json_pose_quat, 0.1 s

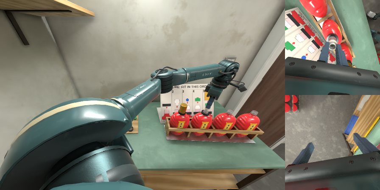R 377 -299 343, 0 0 -100, 0 100 0, 110. L 621 212 255, 0 0 -100, -98 -20 0, 19. Base. Head 56 32. Camera 79 74 588, 47 70 -54, 83 -56 0
{"right": {"position": [0.377, -0.299, 0.343], "rotation": [0.000, 0.001, 1.000, 0.000], "gripper": 0.110}, "left": {"position": [0.621, 0.212, 0.255], "rotation": [0.001, -0.774, 0.633, 0.001], "gripper": 0.019}, "base": [0.000, 0.000, 0.000], "head": [0.977, 0.566]}

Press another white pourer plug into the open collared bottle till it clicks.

{"left": {"position": [0.621, 0.212, 0.250], "gripper": 0.013}}
